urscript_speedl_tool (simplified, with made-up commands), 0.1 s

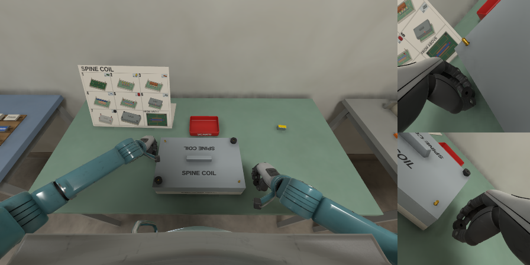R 216 578 203, 0 100 0, -1 0 100, 20, tips 15 30 124, 23 65 125, 6 64 126. L -214 650 367, -1 100 0, -1 0 -100, 19, tips 16 -28 124, 24 -63 125, 6 -62 125. Base. Head 0 53. Camera 667, 0 80 60, 100 0 0

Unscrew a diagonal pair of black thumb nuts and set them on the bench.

right: speedl(in_tool([0.003, -0.003, 0.168, 0.00, 0.00, 0.00]), a=5)
right: rq_move(243)
right: set_thumb([0.000, 0.000, 0.000])
right: set_index([0.000, 0.000, 0.000])
right: set_middle([0.000, 0.000, 0.000])
left: speedl(in_tool([0.000, 0.000, 0.000, 0.00, 0.00, 0.00]), a=5)
left: rq_move(243)
left: set_thumb([-0.014, -0.006, 0.002])
left: set_index([0.000, 0.000, 0.000])
left: set_middle([-0.001, -0.011, 0.000])
set_base([0.000, 0.000, 0.00])
set_head([0.00, 0.00])
